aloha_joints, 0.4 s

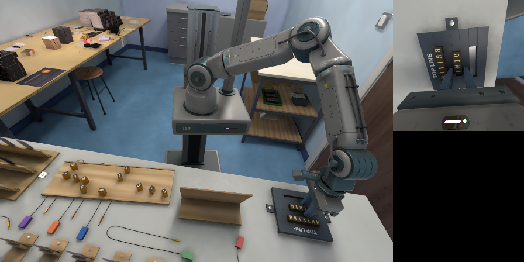R joints -62 56 -47 90 47 55 102, 540 304 834, 0 0 -100, -98 20 0, 25. Torso joints 495. Base. Camera 793 -91 1381, -74 8 -66, 5 100 6
[-1.082, 0.977, -0.814, 1.575, 0.821, 0.965, 1.772, 0.23, 0.495, 0.000, 0.000, 0.000]

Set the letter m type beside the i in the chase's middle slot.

[-1.100, 0.949, -0.847, 1.598, 0.817, 0.987, 1.768, 0.23, 0.495, 0.000, 0.000, 0.000]
